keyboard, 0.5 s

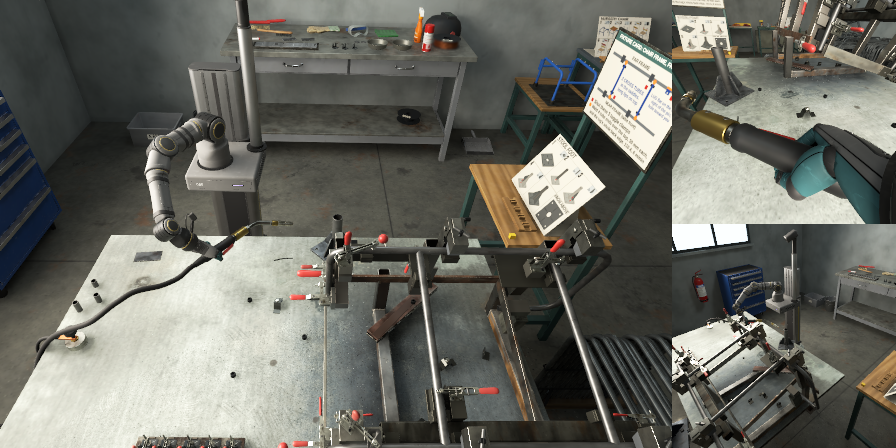R -387 1077 1071, 20 77 60, 81 22 -54, 0, tips 9 36 100, 15 43 101, 3 44 102. Base. Camera 1198, 2 66 76, 100 -3 0

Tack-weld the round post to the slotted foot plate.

> a2 f1 s5 q4 j1 thumb -1 2 -1 index 0 -3 -1 middle 1 -4 -1
